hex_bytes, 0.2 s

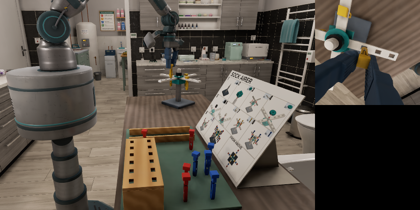R 64 170 1236, -1 100 -2, -74 -2 -67, 18. Base. Camera 413, 0 31 95, 100 1 0

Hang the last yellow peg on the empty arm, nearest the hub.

8047EF8AE7F480980EFFF800800800
